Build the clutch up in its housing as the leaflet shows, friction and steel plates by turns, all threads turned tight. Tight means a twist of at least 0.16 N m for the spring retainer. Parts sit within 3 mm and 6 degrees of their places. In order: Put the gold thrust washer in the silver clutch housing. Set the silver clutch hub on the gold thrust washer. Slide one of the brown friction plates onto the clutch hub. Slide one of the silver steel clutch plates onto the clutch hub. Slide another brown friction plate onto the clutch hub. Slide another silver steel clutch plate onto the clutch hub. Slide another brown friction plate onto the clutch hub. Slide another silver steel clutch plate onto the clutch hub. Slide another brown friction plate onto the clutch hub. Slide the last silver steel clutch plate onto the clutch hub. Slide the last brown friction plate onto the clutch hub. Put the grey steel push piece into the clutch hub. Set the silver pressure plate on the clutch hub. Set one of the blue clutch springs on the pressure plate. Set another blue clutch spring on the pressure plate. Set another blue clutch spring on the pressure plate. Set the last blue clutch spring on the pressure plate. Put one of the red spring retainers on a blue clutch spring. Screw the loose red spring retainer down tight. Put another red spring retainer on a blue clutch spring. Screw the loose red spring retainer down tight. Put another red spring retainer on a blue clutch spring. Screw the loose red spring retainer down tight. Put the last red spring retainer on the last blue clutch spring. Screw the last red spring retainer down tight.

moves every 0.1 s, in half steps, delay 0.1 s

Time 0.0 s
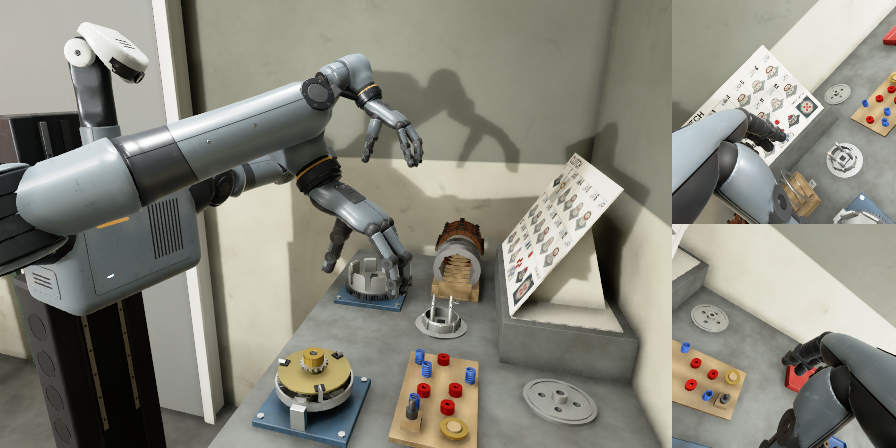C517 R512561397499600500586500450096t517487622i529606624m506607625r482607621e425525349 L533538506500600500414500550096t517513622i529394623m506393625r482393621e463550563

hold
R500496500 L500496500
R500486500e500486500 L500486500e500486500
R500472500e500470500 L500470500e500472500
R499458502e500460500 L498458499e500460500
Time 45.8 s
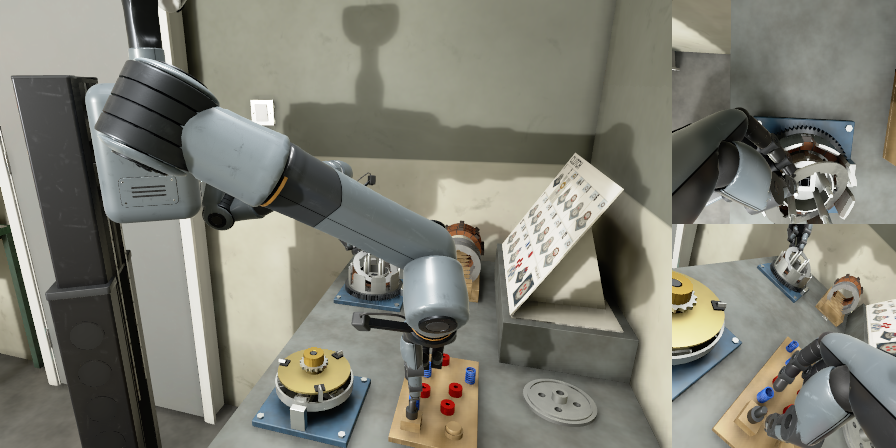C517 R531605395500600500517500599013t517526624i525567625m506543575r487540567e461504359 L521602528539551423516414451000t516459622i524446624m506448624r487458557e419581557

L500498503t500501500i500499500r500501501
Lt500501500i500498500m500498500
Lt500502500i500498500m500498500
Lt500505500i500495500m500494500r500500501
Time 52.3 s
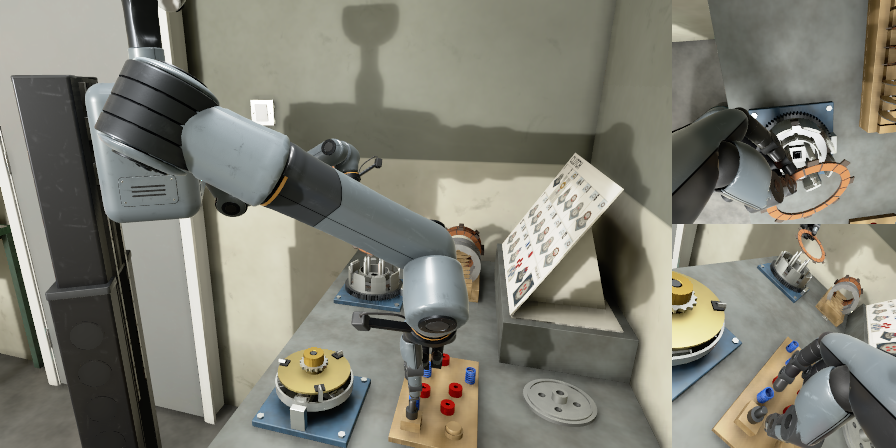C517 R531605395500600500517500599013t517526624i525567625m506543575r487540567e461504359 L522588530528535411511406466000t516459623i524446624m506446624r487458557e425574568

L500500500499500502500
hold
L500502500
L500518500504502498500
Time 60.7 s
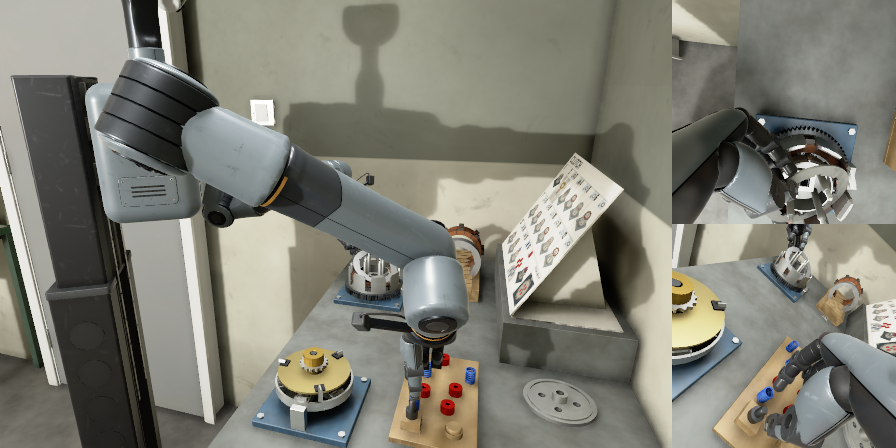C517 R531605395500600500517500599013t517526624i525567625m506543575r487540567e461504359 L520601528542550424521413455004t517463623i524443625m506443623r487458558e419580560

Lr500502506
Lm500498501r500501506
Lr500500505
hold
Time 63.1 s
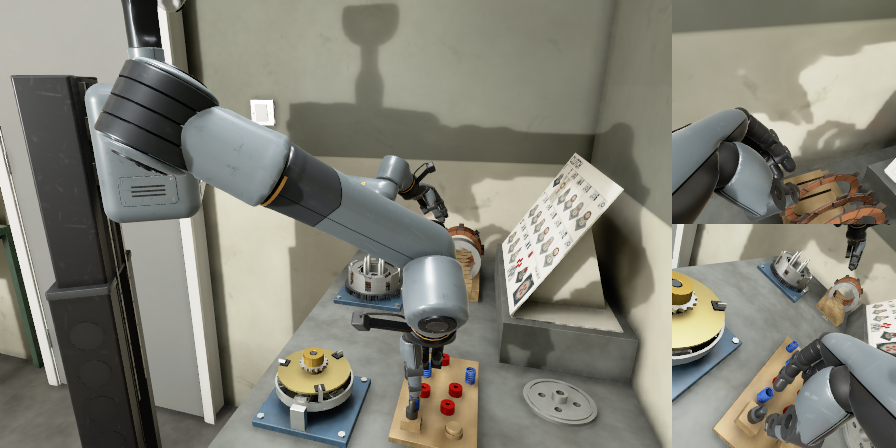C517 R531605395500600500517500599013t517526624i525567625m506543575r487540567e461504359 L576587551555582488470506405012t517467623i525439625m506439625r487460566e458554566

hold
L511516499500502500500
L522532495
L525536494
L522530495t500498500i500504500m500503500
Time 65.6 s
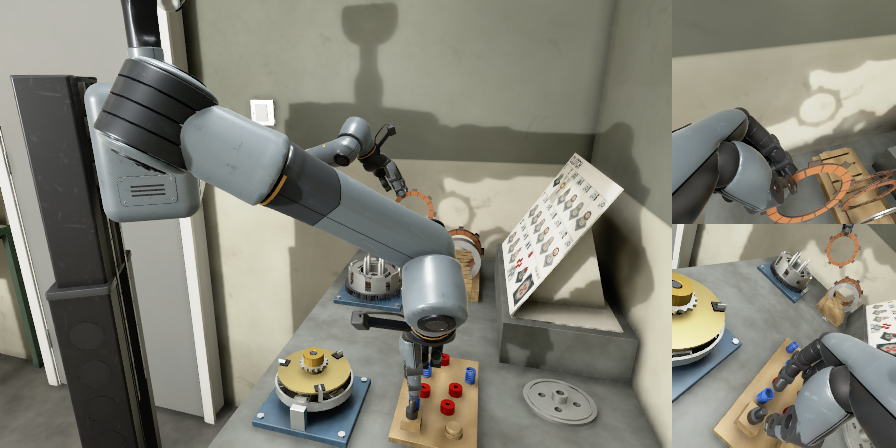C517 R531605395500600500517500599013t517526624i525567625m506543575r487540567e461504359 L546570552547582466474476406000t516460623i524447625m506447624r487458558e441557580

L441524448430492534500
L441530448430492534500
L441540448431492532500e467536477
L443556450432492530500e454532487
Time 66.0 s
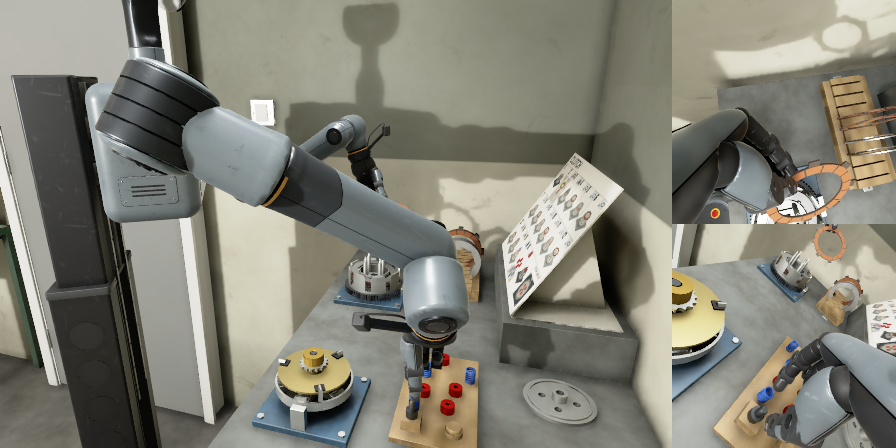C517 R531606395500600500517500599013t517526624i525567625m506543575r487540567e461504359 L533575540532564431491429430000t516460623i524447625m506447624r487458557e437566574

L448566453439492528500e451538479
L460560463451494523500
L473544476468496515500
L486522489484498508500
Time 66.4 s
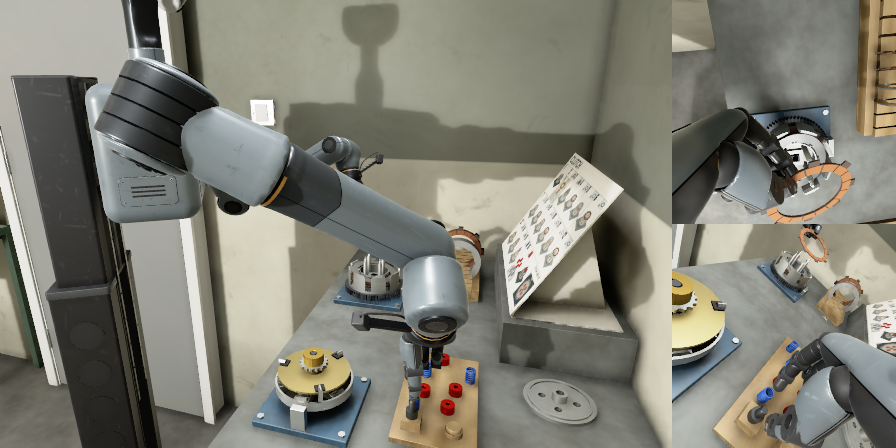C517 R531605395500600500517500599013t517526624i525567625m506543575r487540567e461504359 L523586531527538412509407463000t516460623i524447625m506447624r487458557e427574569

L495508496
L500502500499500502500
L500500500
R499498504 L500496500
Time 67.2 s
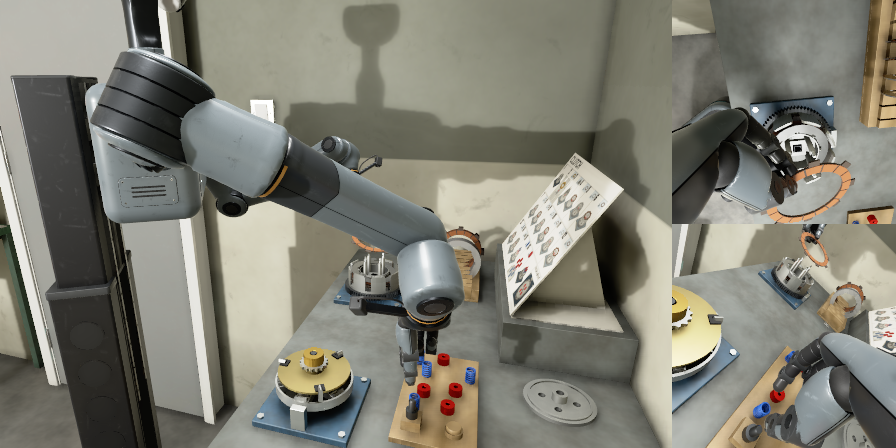C517 R529600404500600498513502599013t517526624i525567625m506543575r487540567e460501359 L521583530527535410512406467000t516460623i524447625m506447624r487458557e426573570

R473438611494486501500 L459476564e455466566
R472442618494486501500 L442500589
R477448622496486499500 L434516599e420482539
R478456623496486499500 L434522599e418470542
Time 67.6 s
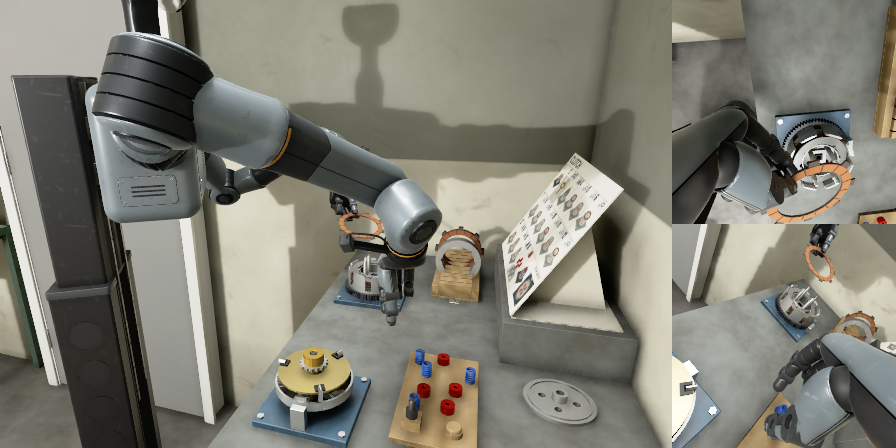C517 R524589426501600495503505600013t517526624i525567625m506543575r487540567e460499360 L512581545527534410512406468000t516460623i524447625m506447624r487458557e417569580

R482464626496486502500 L441528591e427474531
R485472628497486500500e568540534 L448530581
R489482629497488500500 L461524561
R492488632497490500500 L473516540
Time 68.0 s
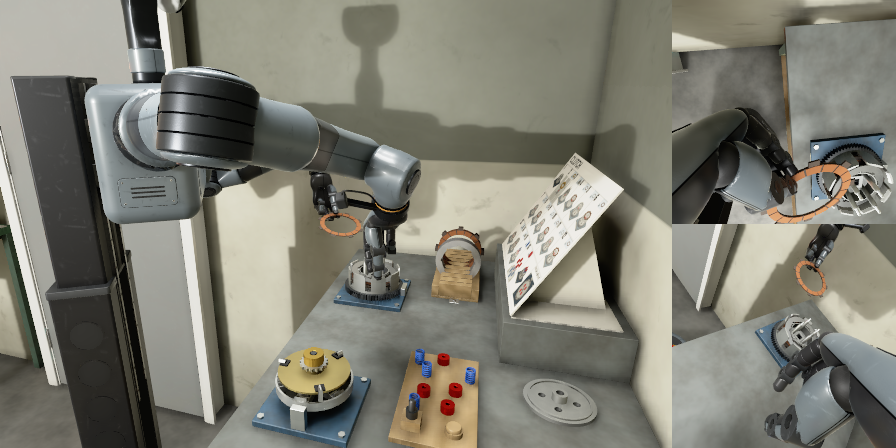C517 R520582453501600491493509599013t517526624i525567625m506543575r487540567e471505364 L499587564527535410512406467000t516460623i524447625m506447624r487458557e402564586

R494498633497490500500 L488508518
R498508631497490500500
R501516631498492499500e575546598 L500500500
R503524631498492499500e566540609
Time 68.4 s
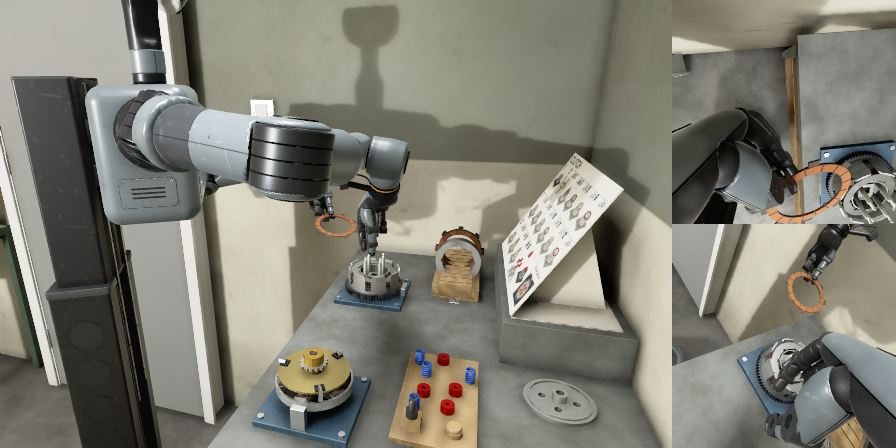C517 R520582482501599488485512598013t517526624i525567625m506543575r487540567e490517380 L497588567527535410512406467000t516460623i524447625m506447624r487458557e398564586

R506530625498492499500e552540611
R507536620498494499500e540538611
R510540613500496497500e528530609
R511542601501496498500e517526601
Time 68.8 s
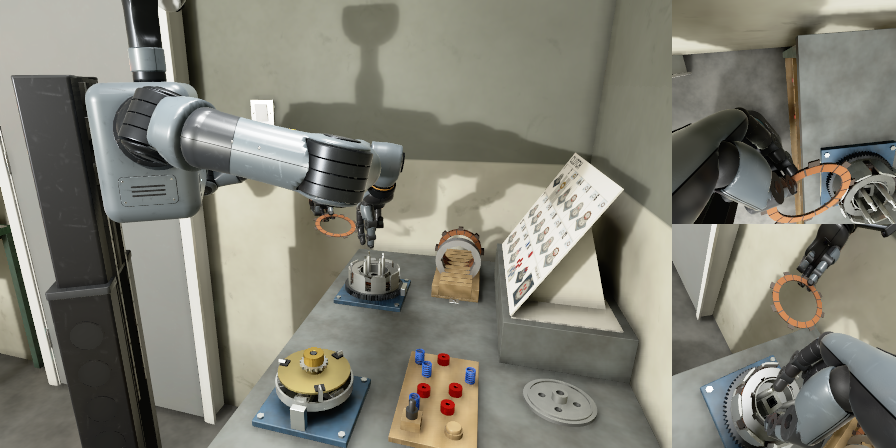C517 R521588509502599486480514597013t517526624i525567625m506543575r487540567e502525404 L497588568527535410512406467000t516460623i524447625m506447624r487458557e398563586

R510534574
R507524549501498498500
R505512522
hold
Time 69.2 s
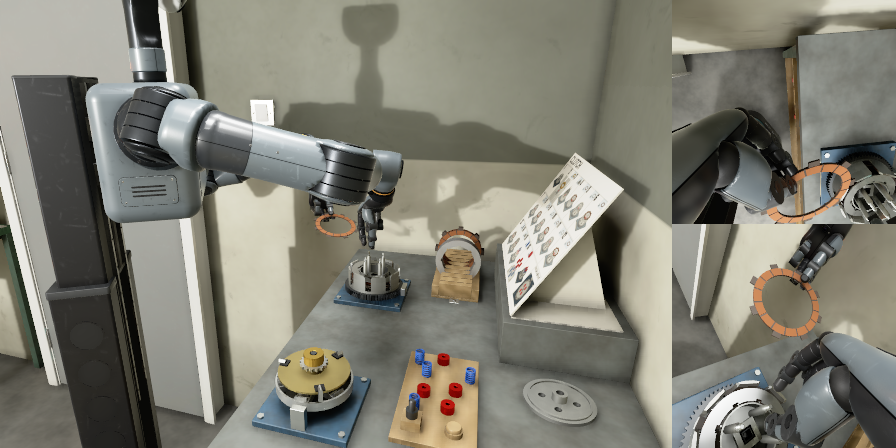C517 R522595524503599486478514596013t517526624i525567625m506543575r487540567e505530423 L497588568527535410512406467000t516460623i524447625m506447624r487458557e398563586

R501502498
hold
R501504498
R504520498
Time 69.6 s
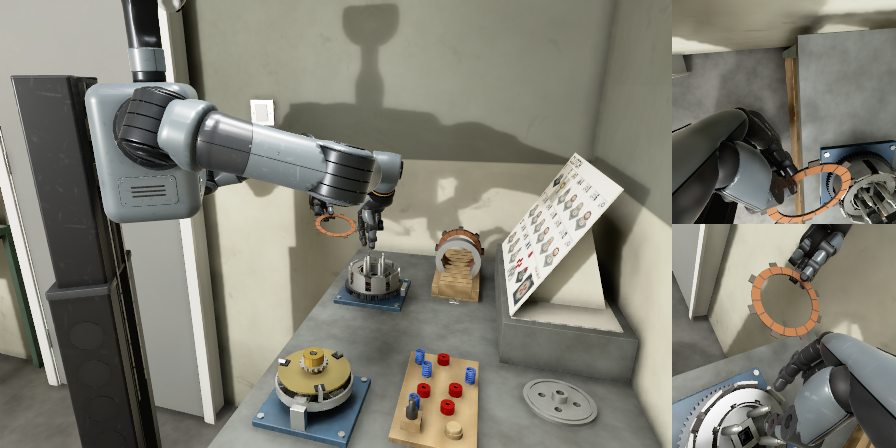C517 R523595524503599486478514597013t517526624i525567625m506543575r487540567e504530423 L497588567527535410512406467000t516460623i524447625m506447624r487458557e398563586

R504538498
R501544498
R501540498
R500530500
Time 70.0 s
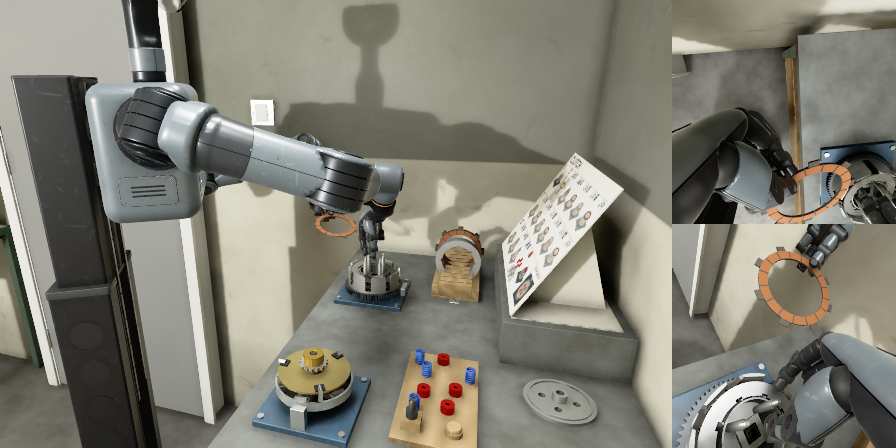C517 R523603524503599486478514597013t517526624i525567625m506543575r487540567e504533424 L497588567527535410512406467000t516460623i524447625m506447624r487458557e398563586

R500520500
R500514500
R500512500
R500508503
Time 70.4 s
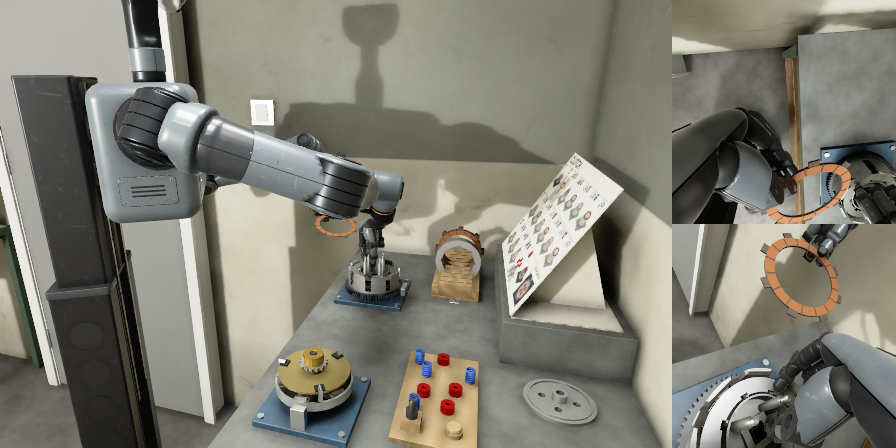C517 R523607524503599487478514597013t517526624i525567625m506543575r487540567e503536425 L497588568527535410512406467000t516460623i524447625m506447624r487458557e398563586

R501500506
R500484503
R498466499
R498454496
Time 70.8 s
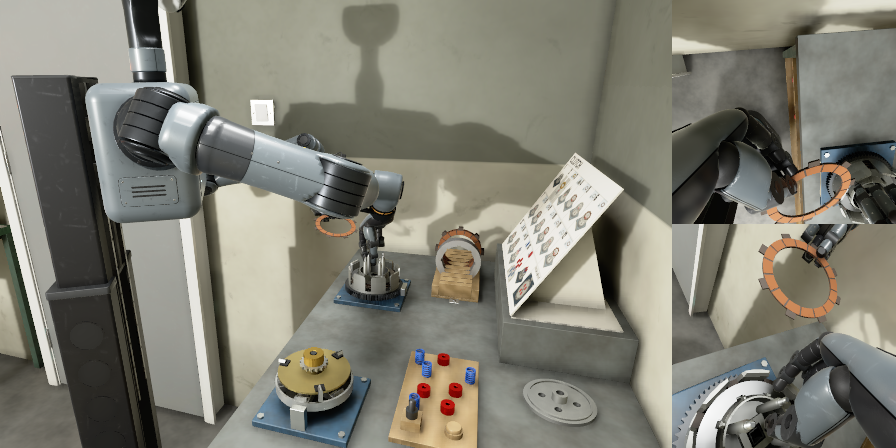C517 R523606525503599487478514597013t517526624i525567625m506543575r487540567e503536426 L497588568527535410512406467000t516460623i524447625m506447624r487458557e398563586

R500452497e509472492
R501456498
R500466497
R500482497
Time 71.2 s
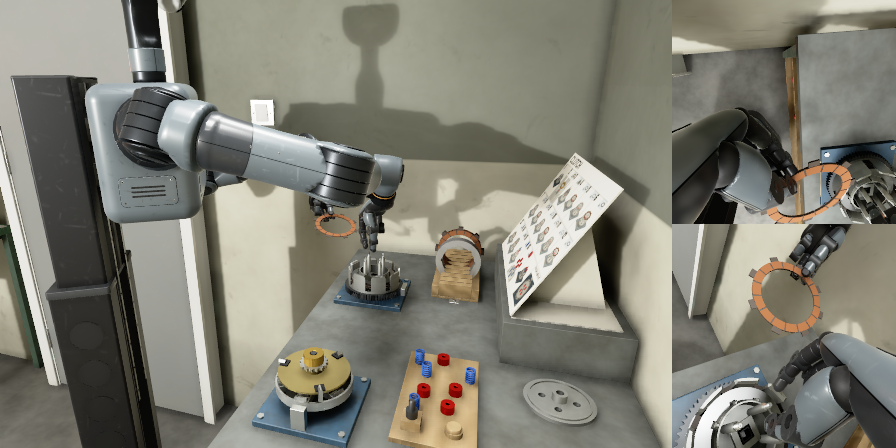C517 R523596524503599487478514597013t517526624i525567625m506543575r487540567e504531424 L497588567527535410512406467000t516460623i524447625m506447624r487458557e398564586

hold
R500500500
hold
R499498502
R500486500
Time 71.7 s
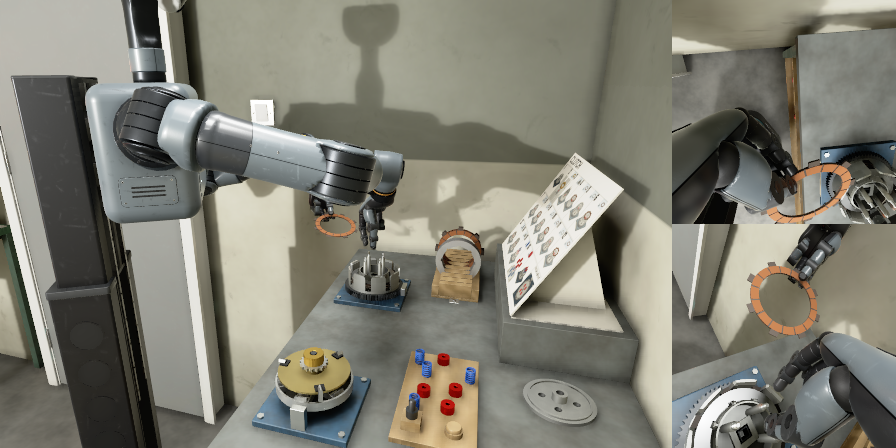C517 R523595524503599486478514597013t517526624i525567625m506543575r487540567e505530423 L497588568527535410512406467000t516460623i524447625m506447624r487458557e398563586

R500470497 L502498497
R501456480 L512490482
R502454458500504500500 L524482460
R507468421503508500500 L540476437
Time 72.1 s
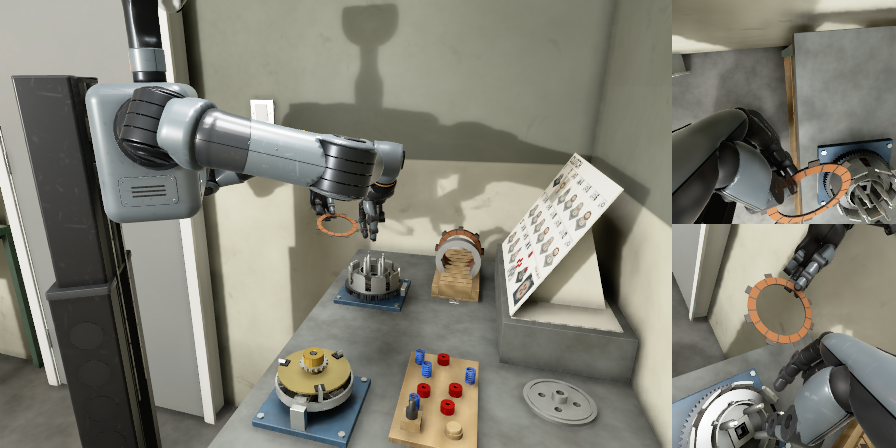C517 R523588521503599487479514597013t517526624i525567625m506543575r487540567e505527421 L499587565527535410512406467000t516460623i524447625m506447624r487458557e399564586

R507486388504510501500 L553476417
R508496371504510501500e465484380 L563486405
R509496369504510501500e457472387 L564498400
R508498371503512502500 L559512409
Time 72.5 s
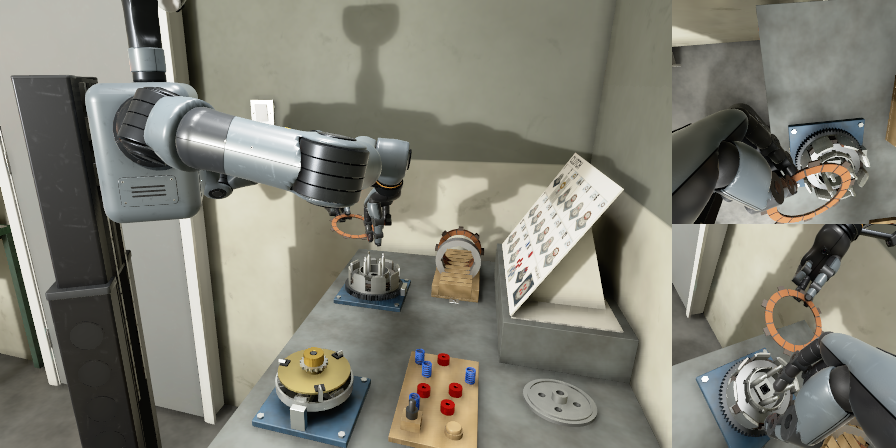C517 R525584498503599490486511598013t517526624i525567625m506543575r487540567e500524399 L511583547527535410512406467000t516460623i524447625m506447624r487458557e410565585

R507502373502512501500 L552522421
R507506373502510501500 L540524440
R507510373504510501500 L527518460
R508514374504510501500 L511510480
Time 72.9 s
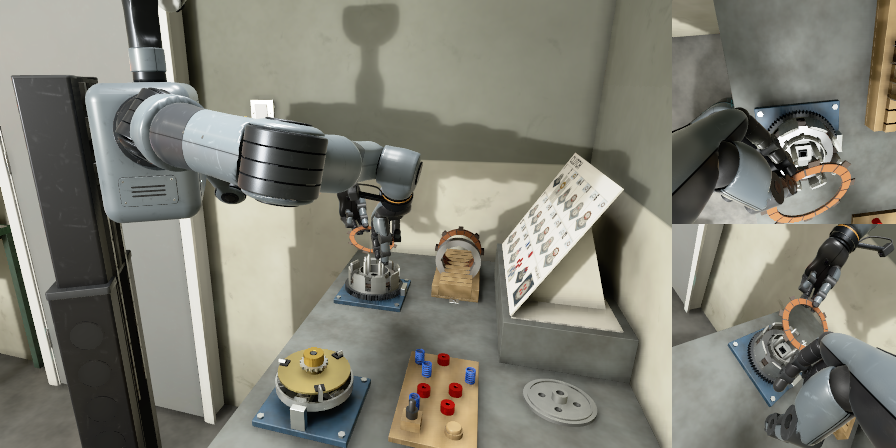C517 R527585470502600492494508600013t517526624i525567625m506543575r487540567e487518377 L521587531526534410512406468000t516460623i524447625m506447624r487458557e423568579

R507520373503512502500 L502504494
R507526375502512501500e435454456
R508530378503510500500
R510534378504510501500
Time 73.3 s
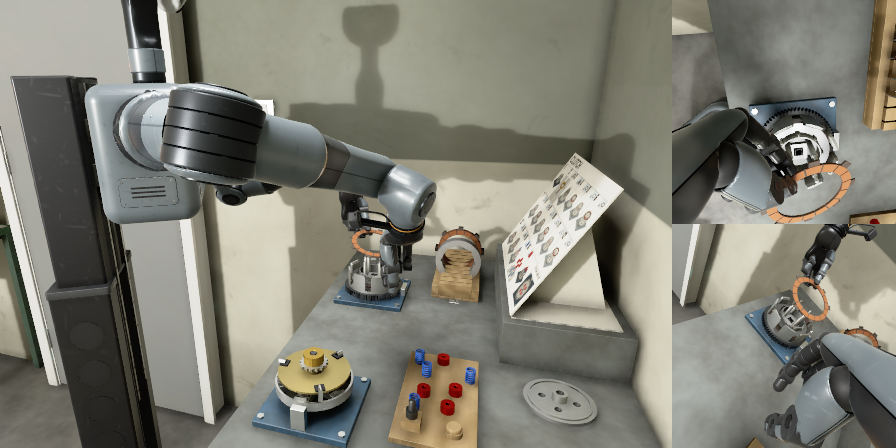C517 R528590443501600495503505600013t517526624i525567625m506543575r487540567e472509365 L522588529527534410512406468000t516460623i524447625m506447624r487458557e424569578

R509538377503510502500 Lt506471486i499518492m500513493r500499499
R508540378502510501500
R508542381502510501500 L500500500
R507540388503510500500
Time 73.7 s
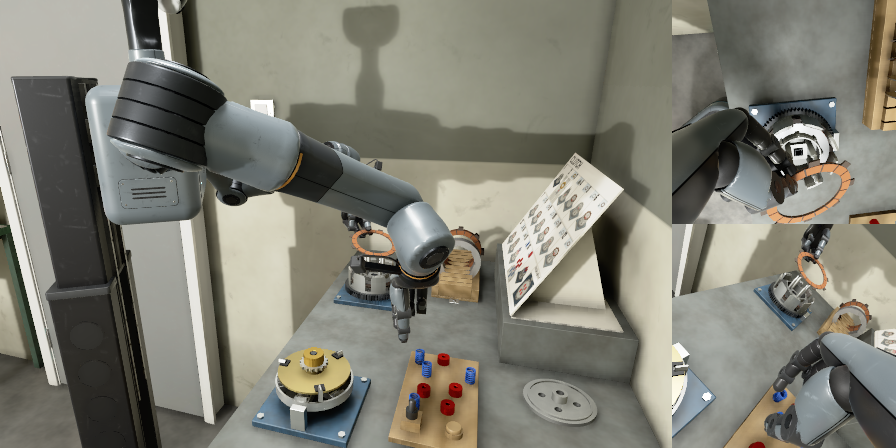C517 R530598417500600498510502599013t517526624i525567625m506543575r487540567e463504360 L522588529527534410512406468000t517460623i524447625m506447624r486457556e424569578

R507536398503510500500
R504526421
R503518448500504500500
R502508476
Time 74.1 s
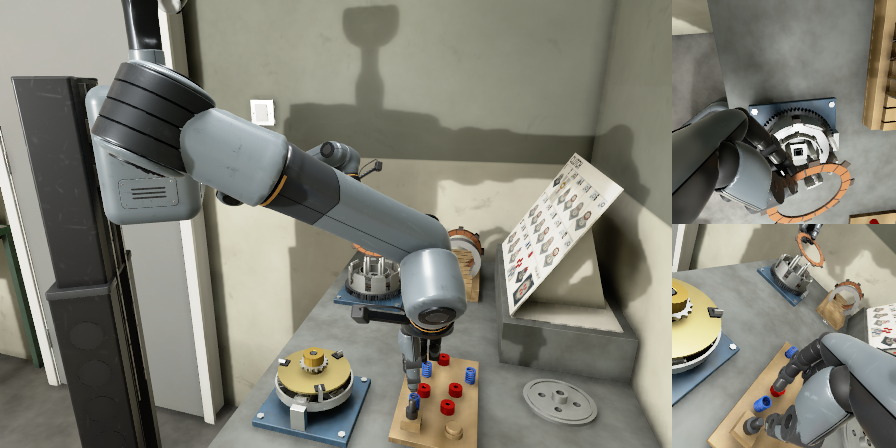C517 R531605396501600500517500599013t517526624i525567625m506543575r487540567e460505359 L522588529527534410512406468000t517460623i524447625m506447624r486457556e424569578

hold
hold
hold
L500516500507500495500
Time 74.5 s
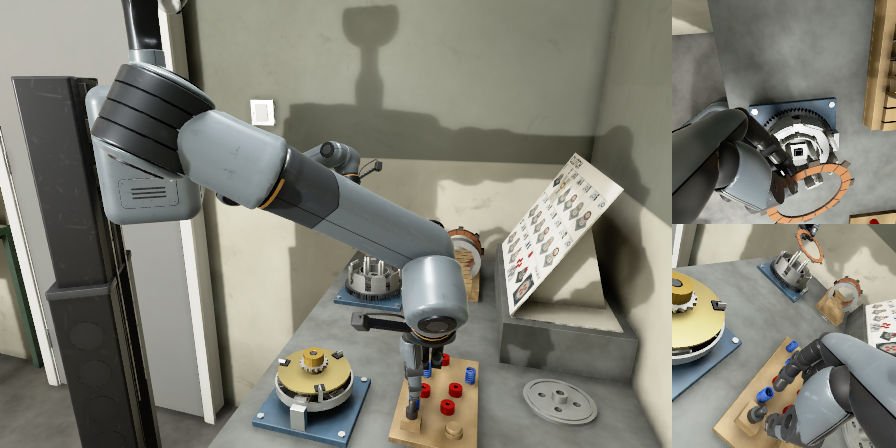C517 R531605395500600500517500599013t517526624i525567625m506543575r487540567e460505359 L522588530527534410512406468000t517460623i524447625m506447624r486457556e424569578

L502534501513500493500
L500548503
L499552502504500498500
L500546500
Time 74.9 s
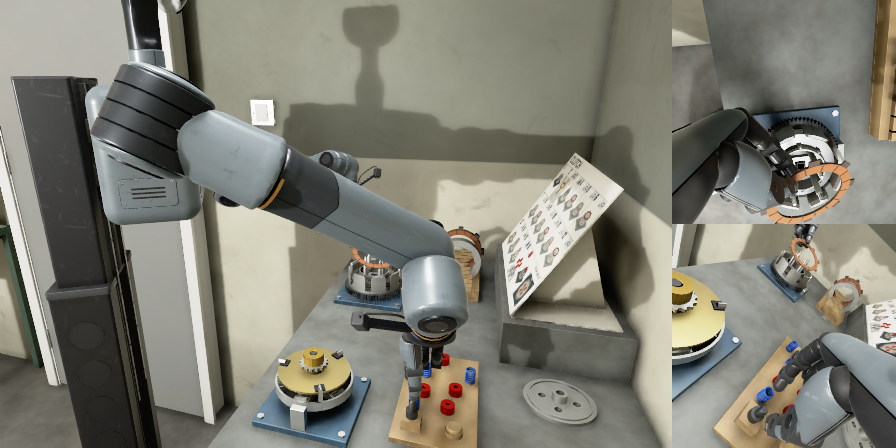C517 R531605395500600500517500599013t517526624i525567625m506543575r487540567e460505359 L522596530528539412509408462000t517460623i524447625m506447624r486457556e423570577

L500534500t504478490i499514494m500510495
L500520500t501492497i500505498m500504498
Lt500501500i500499500m500499500
Lt500501500i500499500
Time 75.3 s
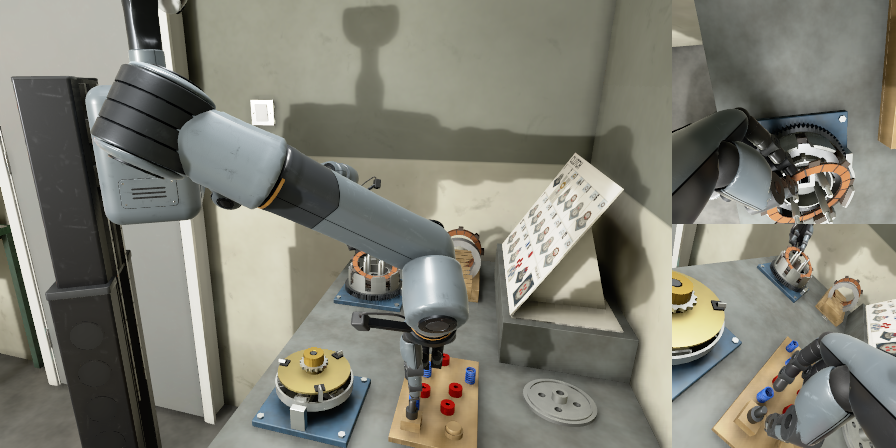C517 R531605395500600500517500599013t517526624i525567625m506543575r487540567e460505359 L522603530528539412508408462000t517461623i524446625m506447624r486457556e421571576

Lt500501500i500498500m500498500
Lt500501500i500498500m500498500
Lt500505500i501493500m500494500r500501502
Lt500505500i501494500r500502505
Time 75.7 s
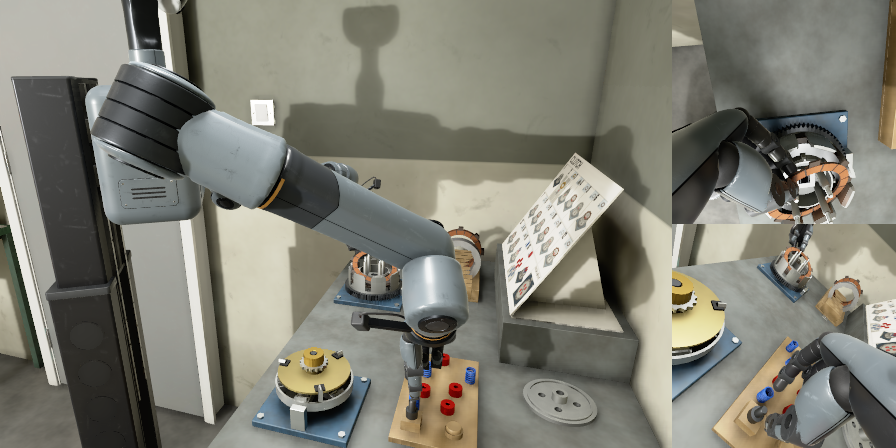C517 R531605395500600500517500599013t517526624i525567625m506543575r487540567e460505359 L522603530528539412508408461003t517463623i524443625m506444624r486457556e421571576

Lt500503500i500496500r500503506
Lr500502507
Lm500498500r500501505
Lr500500504
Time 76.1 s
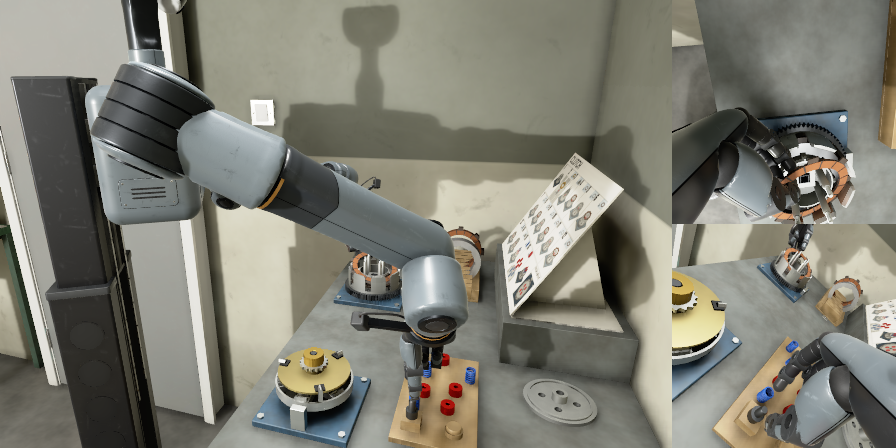C517 R531605395500600500517500599013t517526624i525567625m506543575r487540567e460505359 L522603530528539412508408461012t517467623i525438625m506440624r487460564e421571576

Lm500498501
L496496512
L492490529m500498501
L499478537507500495500
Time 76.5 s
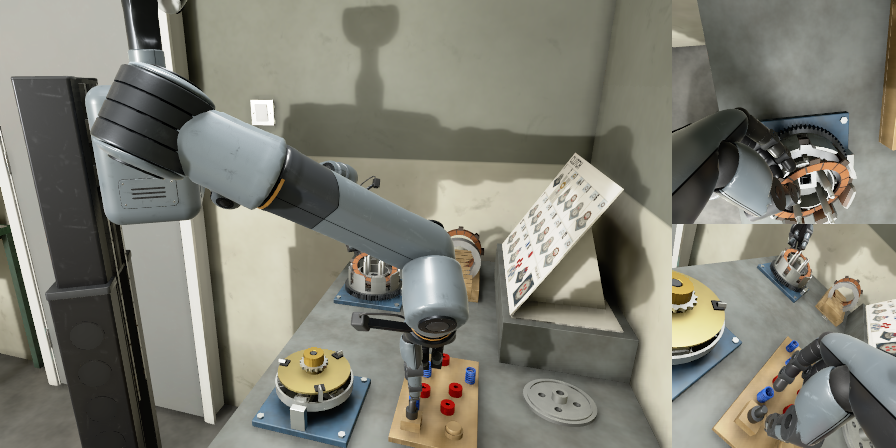C517 R531605395500600500517500599013t517526624i525567625m506543575r487540567e460505359 L521602531528539412508408461013t517467623i525438625m506438625r487460566e421571577

L513468536519502489500m500501499
L540464517536502480500
L569464491552502470500m500501500
L586466476561504465500
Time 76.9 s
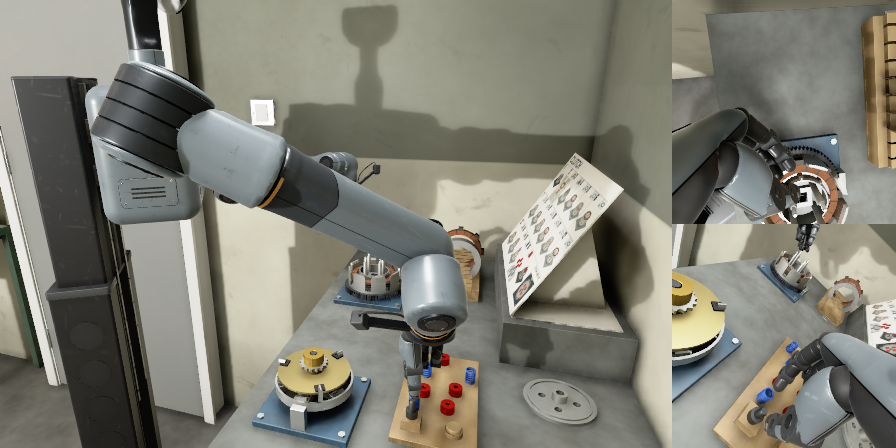C517 R531605395500600500517500599013t517526624i525567625m506543575r487540567e460505359 L527596537532552421498417444012t517467623i525438625m506439624r487460566e422568580

L591470470564504464500
L591476470564502461500
L589484471564502461500e570478466
L585490470563502463500e568478460
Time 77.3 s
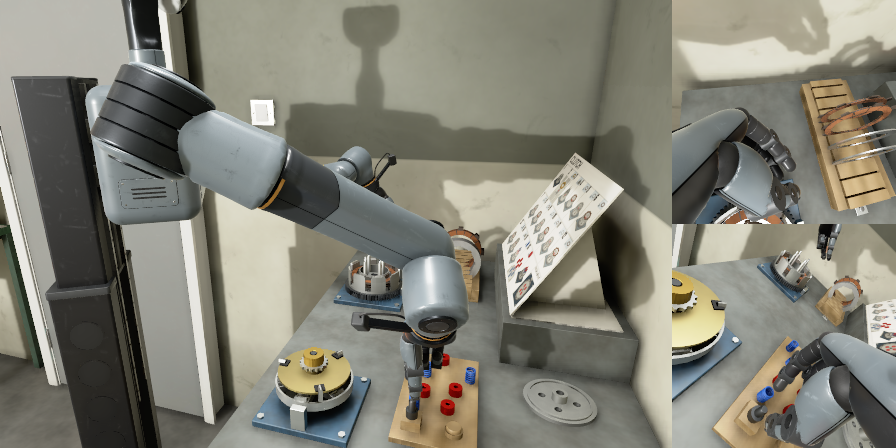C517 R531605395500600500517500599013t517526624i525567625m506543575r487540567e460505359 L547591532547572450478454414012t517467623i525438625m506439625r487460566e438564576

L581494472560502463500e563482456
L568502475546502471500e552488457
L551512481528502481500
L530512488513502490500
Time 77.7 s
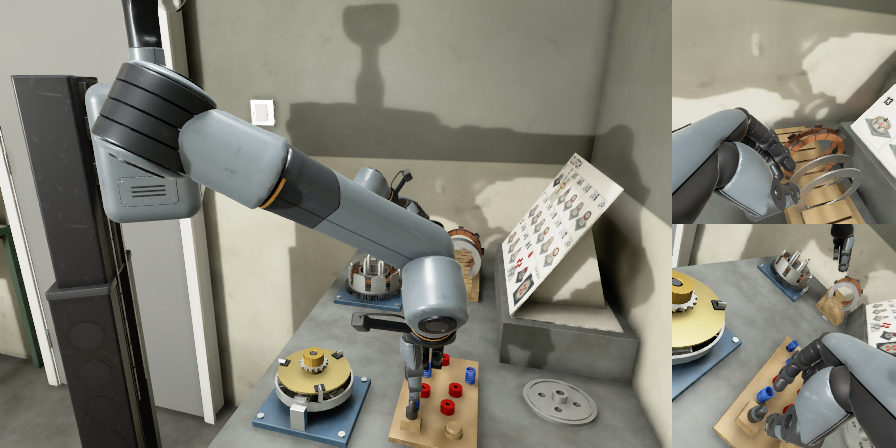C517 R531605395500600500517500599013t517526624i525567625m506543575r487540567e460505359 L563591528563574477470496405012t517467623i525438625m506439625r487460566e451560568

L511506496
hold
hold
L503504500
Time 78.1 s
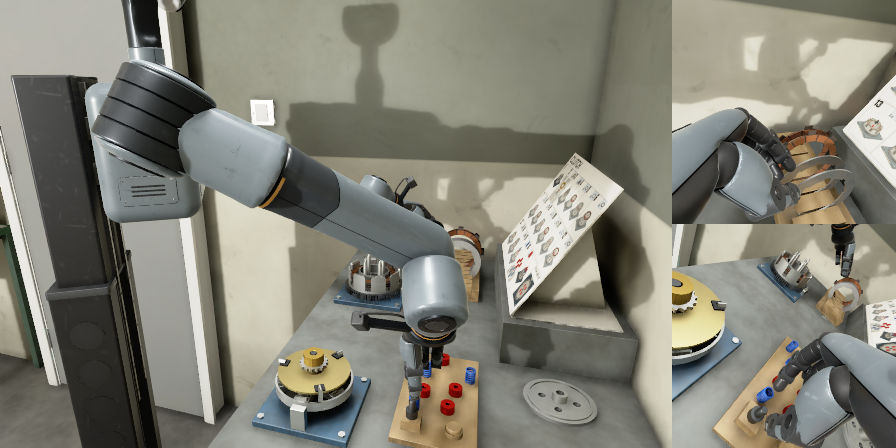C517 R531605395500600500517500599013t517526624i525567625m506543575r487540567e460505359 L566592527565573479470500405012t517467623i525438625m506439625r487460566e454559565

L512514497
L524526496497502500500
L525528494
L521524493t500498501i500504500m500503500
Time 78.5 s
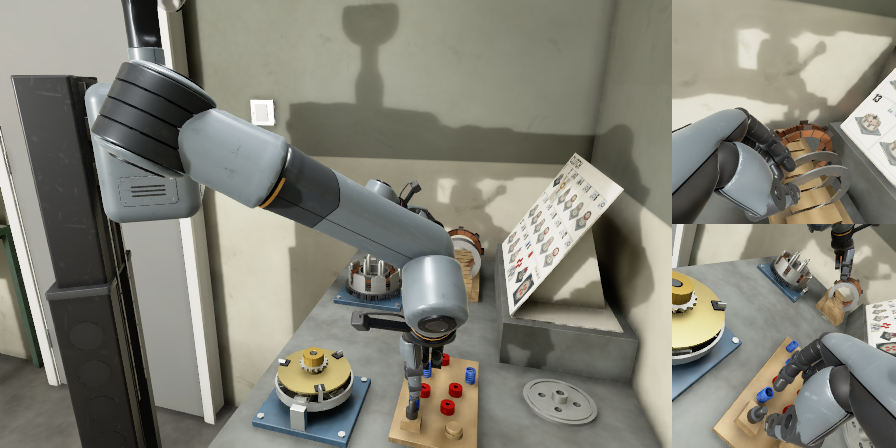C517 R531605395500600500517500599013t517526624i525567625m506543575r487540567e460505359 L569596526565573478469499405012t517467623i525438625m506439625r487460566e455559562

L512514494t500496501i499506500m500505500
L506506499t500495500i499507500m500505500
Lt500493499i499507499m500505500
Lt500494499m500505500
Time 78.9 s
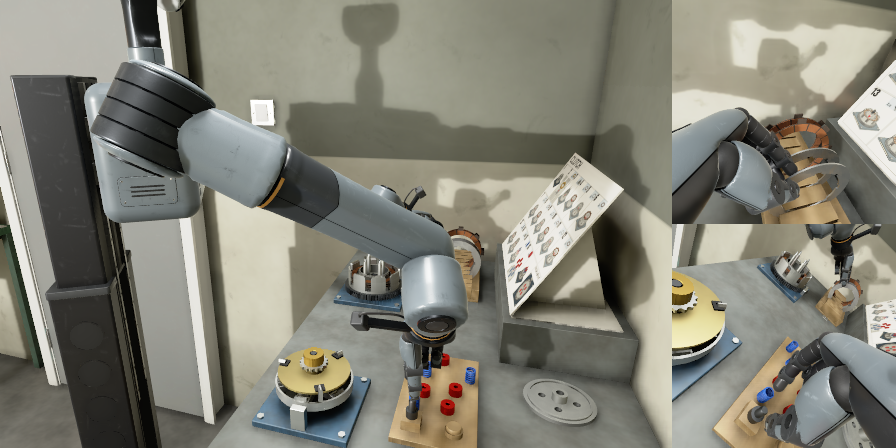C517 R531605395501600500517500599013t517526624i525567625m506543575r487540567e460505359 L571598526565573478469499405003t517463624i524444625m506444625r487460566e457559560

L501502498t501491497i500505498m500503498
Lt503480492i499510496m500508495r500500497
Lt504470485i499515493m500512492
L500492500t503477489i499513494m500510494r500500497
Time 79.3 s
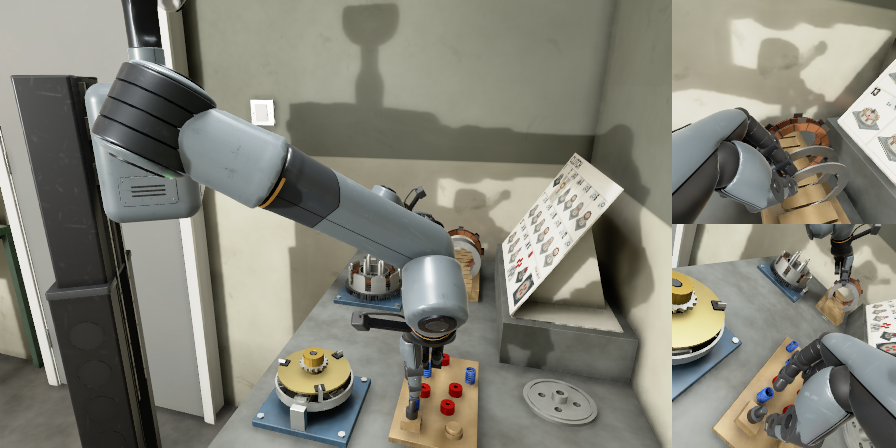C517 R531605395500600500517500599013t517526624i525567625m506543575r487540567e460505359 L571599525565573478469499405000t517460623i524447625m506446624r487460565e457560560

L500482500t503480491i499512495m500509495r500500497
L502468501r500500497
L498458503499498502500r500500497e504486514
L483450509487498507500t504479491r500500497
